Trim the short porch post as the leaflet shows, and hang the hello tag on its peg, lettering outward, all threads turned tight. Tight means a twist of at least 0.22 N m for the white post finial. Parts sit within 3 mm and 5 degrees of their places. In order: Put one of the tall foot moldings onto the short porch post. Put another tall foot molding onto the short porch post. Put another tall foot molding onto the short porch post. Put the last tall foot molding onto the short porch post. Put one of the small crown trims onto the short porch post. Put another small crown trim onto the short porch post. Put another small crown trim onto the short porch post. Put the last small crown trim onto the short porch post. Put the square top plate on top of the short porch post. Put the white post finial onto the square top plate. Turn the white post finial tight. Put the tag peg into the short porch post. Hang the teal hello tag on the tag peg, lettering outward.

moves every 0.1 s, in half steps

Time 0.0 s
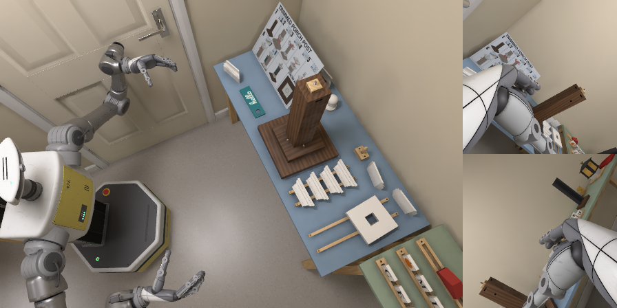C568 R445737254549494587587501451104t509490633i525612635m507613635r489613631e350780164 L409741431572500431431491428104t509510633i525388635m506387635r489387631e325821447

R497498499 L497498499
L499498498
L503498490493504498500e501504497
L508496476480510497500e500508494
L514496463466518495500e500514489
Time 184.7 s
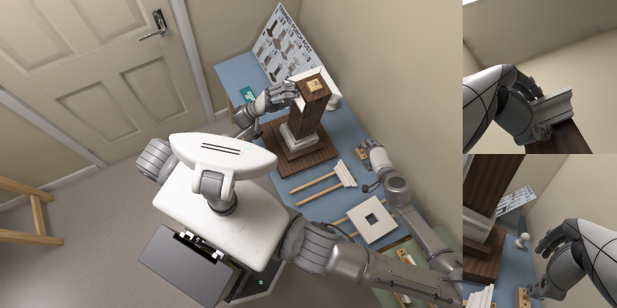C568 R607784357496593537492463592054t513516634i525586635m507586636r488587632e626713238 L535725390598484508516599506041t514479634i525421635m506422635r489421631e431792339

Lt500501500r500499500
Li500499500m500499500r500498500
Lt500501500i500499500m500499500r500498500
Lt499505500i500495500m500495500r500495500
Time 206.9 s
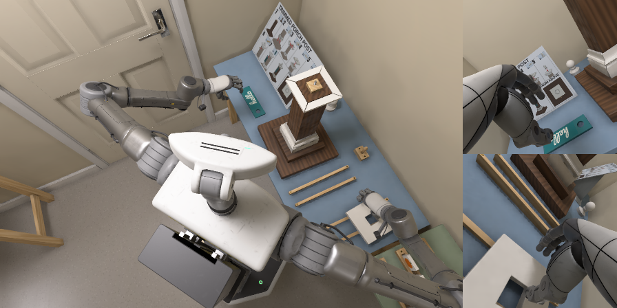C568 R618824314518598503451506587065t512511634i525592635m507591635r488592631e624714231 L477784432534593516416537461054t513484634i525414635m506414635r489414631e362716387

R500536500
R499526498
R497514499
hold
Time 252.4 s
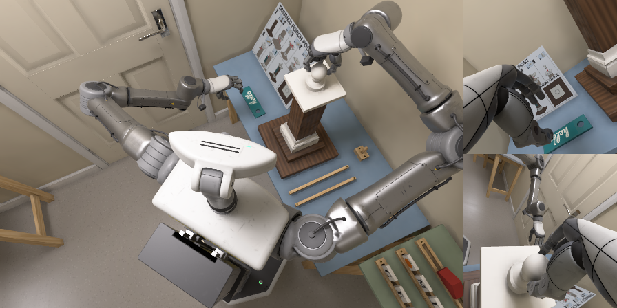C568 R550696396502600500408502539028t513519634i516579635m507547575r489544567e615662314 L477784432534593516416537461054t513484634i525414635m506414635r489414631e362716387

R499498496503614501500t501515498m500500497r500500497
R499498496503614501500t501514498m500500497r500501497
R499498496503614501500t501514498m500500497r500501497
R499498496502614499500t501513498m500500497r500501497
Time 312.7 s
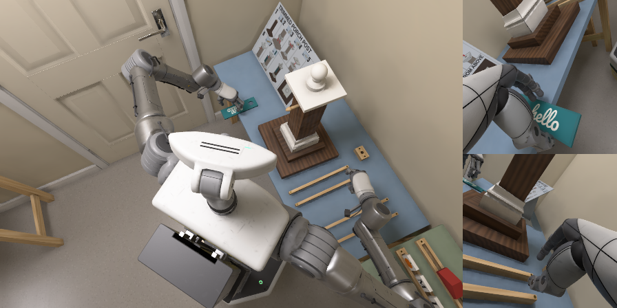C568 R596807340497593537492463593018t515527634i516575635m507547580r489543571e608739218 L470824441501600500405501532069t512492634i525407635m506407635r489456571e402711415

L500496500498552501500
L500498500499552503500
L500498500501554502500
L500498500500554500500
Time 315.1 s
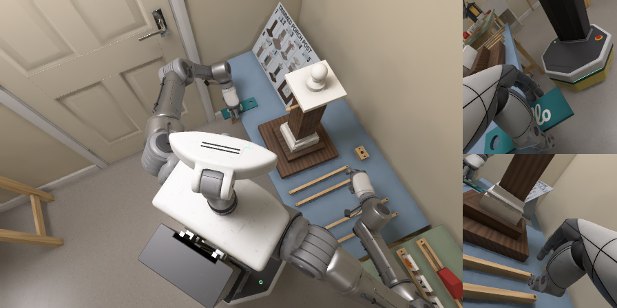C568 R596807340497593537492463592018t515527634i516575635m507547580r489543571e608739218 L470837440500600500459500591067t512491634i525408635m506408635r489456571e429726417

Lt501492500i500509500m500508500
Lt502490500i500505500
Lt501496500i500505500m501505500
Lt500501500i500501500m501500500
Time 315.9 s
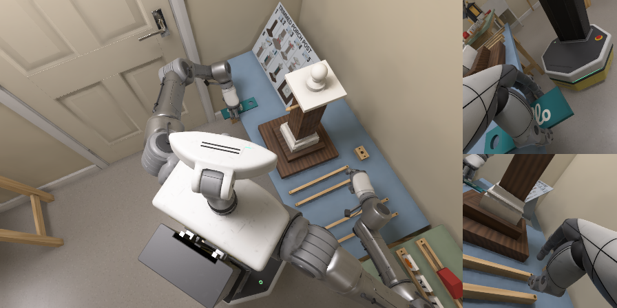C568 R596807340497593537492463593018t515527634i516575635m507547580r489543571e608739218 L470837441500600500459500591053t513484634i525415635m506414635r489456568e429726417

Lt501482497i499510499m500510498r500500497
Lt501483498r500500497
Lt501483498r500500497
Lt501482498r500499497
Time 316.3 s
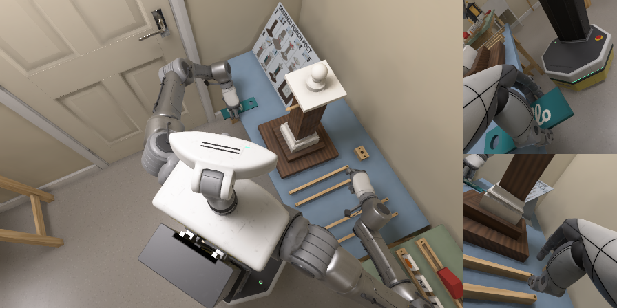C568 R596807340497593537492463592018t515527634i516575635m507547580r489543571e608739218 L470837440500600500459500591053t513485634i525416635m507415635r489456565e429726417

Lt501482498m500508499r500499497
Lt501481497r500499497
Lt501481497
Lt501481497r500499498
Lt501482497
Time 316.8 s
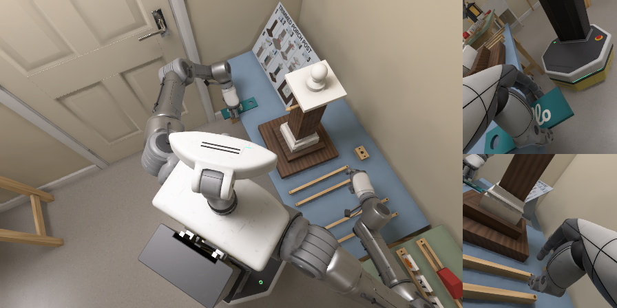C568 R596807340497593537492463593018t515527634i516575635m507547580r489543571e608739218 L470837440500600500459500591053t513484634i526416635m507415635r489454560e429726417

Lt501482497m500509498r500499499
Lt501482497
L500492500t501482497
L499484498t501482497
L499470498t501482498
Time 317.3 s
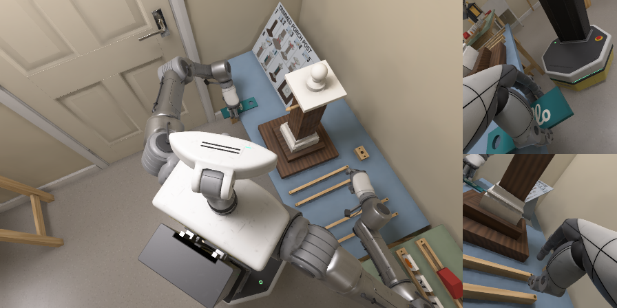C568 R597807340497593537492463593018t515527634i516575635m507547580r489543571e608739218 L470835440500600500459500591053t513484634i526416635m507415635r489454560e428725417

L501454497t501482498
L503440490502500495500t501482498
L511434479505500485500t501482497m499509498
L520436463510502475500t502482497
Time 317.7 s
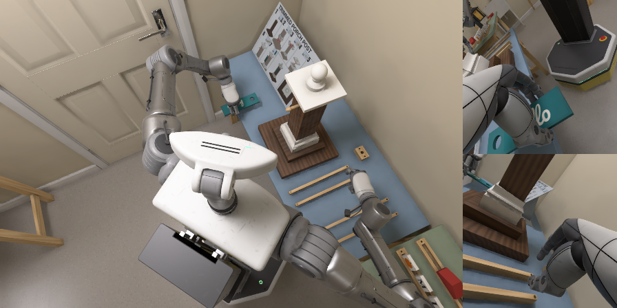C568 R597807340497593537492463592018t515527634i516575635m507547580r489543571e608739218 L472824439504600503459499591053t513485634i526416635m507415635r489454560e421713420

L531440446512502464500t502482497
L539440432516502456500t502482497
L543438427519500448500t502482498
L546436423521502446500t502482498
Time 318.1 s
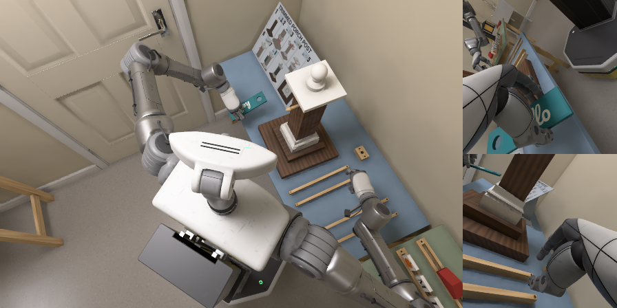C568 R596807340497593537492463592018t515527634i516575635m507547580r489543571e608739218 L483809424538591517460500591053t513484634i525416635m506415635r489454560e402705416

L548434421521502446500t502482498
L549436420520502444500t502482497
L550438422522502443500t502482497
L550438422522502443500t502482497
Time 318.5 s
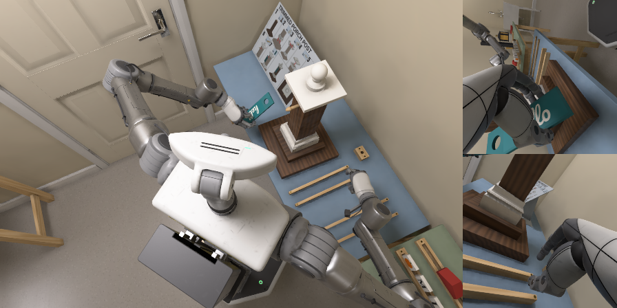C568 R596807340497593537492463592018t515527634i516575635m507547580r489543571e608739218 L495795408569567528462501592053t513484634i525416635m506415635r489454560e383712406

L550438422522502443500t501482498
L550440422522500443500t501482498
L552442421522500445500t501482498
L553444425522500445500t502482497
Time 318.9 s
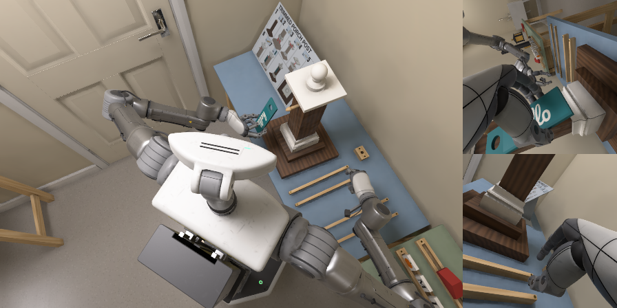C568 R596807340497593537492463592018t515527634i516575635m507547580r489543571e608739218 L507781392589531534464501593053t513485634i525416635m506415635r489454560e374733391

L554446431521500447500t502482497
L553456448518498455500t501482497
L554470472512498470500t501482498
L549484493506500483500t501482498
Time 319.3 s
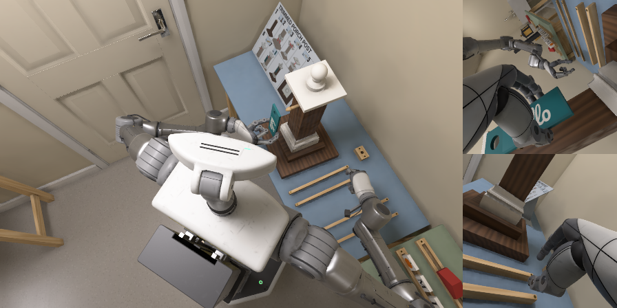C568 R596807340497593537492463592018t515527634i516575635m507547580r489543571e608739218 L518772384593504537463501593053t513484634i525416635m506415635r489454560e378756377

L536494506t501482498
L521498505t501482497
L507498502t501482497
Lt501482497
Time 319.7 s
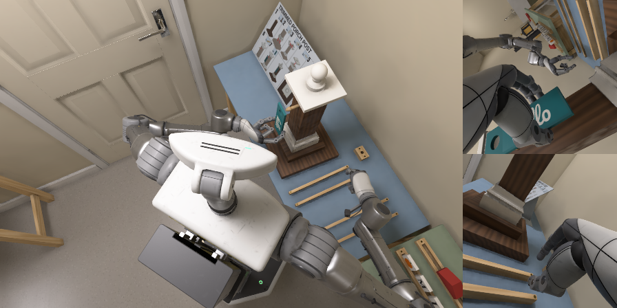C568 R597807340497593537492463593018t515527634i516575635m507547580r489543571e608739218 L523771385593501536464501593053t513484634i525416635m506415635r489454560e383759378

L497498499t501482497
Lt501482498
L500498500t501482498
L503498501502500499500t501482498
L503498501t501482497
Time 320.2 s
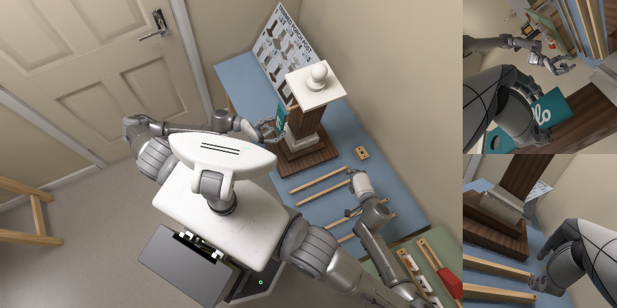C568 R597807340497593537492463593018t515527634i516575635m507547580r489543571e608739218 L524771385593500536464501593053t513485634i525416635m506415635r489454560e383759379

L505498502501500497500t501482497
L508498504t501482497
L508498504t501482498
L508498504t501482498
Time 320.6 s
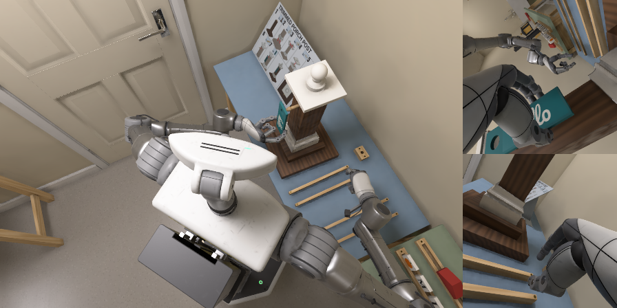C568 R597807340497593537492463592018t515527634i516575635m507547580r489543571e608739218 L526771386593499536464501593053t513484634i525416635m506415635r489454560e385760379

L508498504t501482498
L508498504t501482497
L510498503t501482497
L510498503t501482497
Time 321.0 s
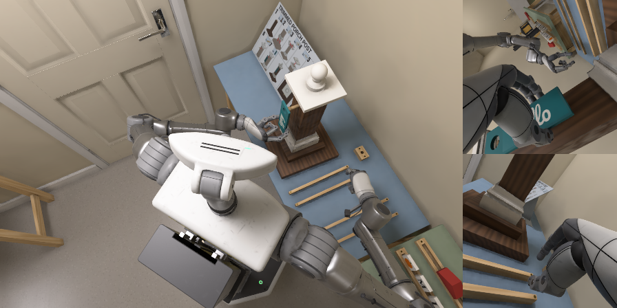C568 R597807340497593537492463592018t515527634i516575635m507547580r489543571e608739218 L528771387593499536464501593053t513484634i525416635m506415635r489454560e387760380

L508498504t501482498
L508498504t501482498
L507498502t501482498
L509500501t501482497
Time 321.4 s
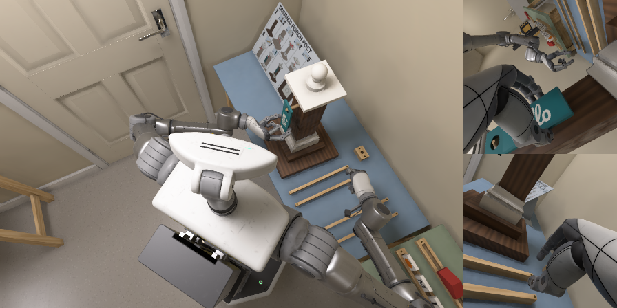C568 R597807340497593537492463592018t515527634i516575635m507547580r489543571e608739218 L530771388593499536464501593053t513485634i525416635m506415635r489454560e389761381

L510500503t501482497
L508498504t501482497
L508498504t501482498
L508498504t501482498
